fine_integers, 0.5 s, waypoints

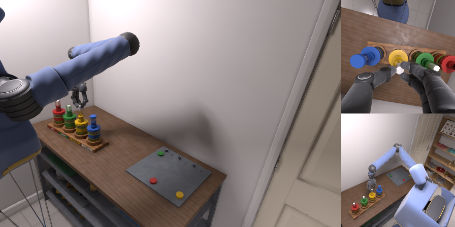R 618 82 285, -3 3 -100, 1 100 3, 8, tips 0 -15 176, 15 15 178, -15 16 177. Base. Camera -346 -1066 951, 82 38 -44, 46 -88 10
61829,8244,28470,-183,-31128,-451,843,0,-1548,17640,1517,1516,17798,-1517,1573,17674,0,0,0

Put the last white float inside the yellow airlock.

61757,8256,26229,-172,-31062,-446,592,0,-1500,17640,1517,1469,17797,-1517,1579,17676,0,-2,2
